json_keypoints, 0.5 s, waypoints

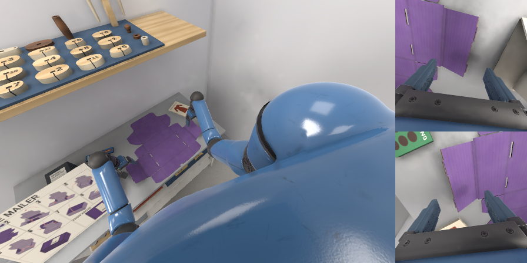R 579 -334 923, 8 11 -99, -14 98 9, 89. L 507 170 924, 11 -8 -99, -14 98 -10, 94. Base. Head -34 57. Camera 87 -39 1675, 45 -30 -84, -56 -83 0
{"right": {"points": [568.9, -346.5, 1041.8, 586.7, -387.5, 917.7, 570.9, -279.9, 928.0]}, "left": {"points": [494.1, 180.5, 1042.9, 498.7, 226.6, 918.3, 515.0, 114.3, 929.6]}, "base": [0.0, 0.0, 0.000], "head": [-0.598, 1.000]}

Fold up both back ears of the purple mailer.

{"right": {"points": [641.6, -290.1, 1024.7, 659.5, -310.3, 903.4, 650.2, -246.4, 908.7]}, "left": {"points": [580.1, 146.8, 1025.2, 591.4, 171.3, 903.8, 600.6, 106.7, 909.3]}, "base": [0.3, 0.0, 0.000]}
